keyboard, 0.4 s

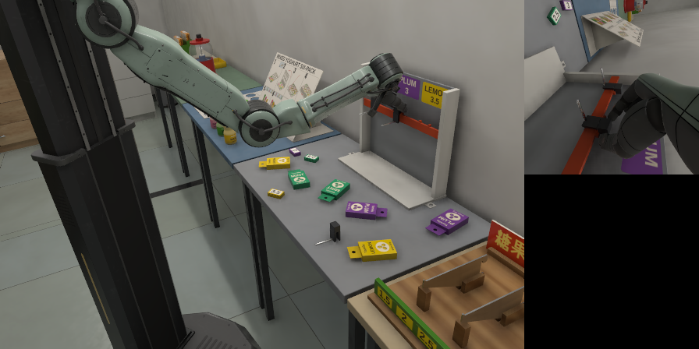R 368 472 1211, 67 67 32, -41 -3 91, 15, tips 19 33 148, 20 80 150, 8 54 77, -14 51 68. Base. Camera 715, -5 48 87, 100 10 0

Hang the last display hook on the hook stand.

> a9 r12 s5 z8 thumb 1 -5 0 index 0 4 0 middle 0 -2 10 ring 0 -1 8
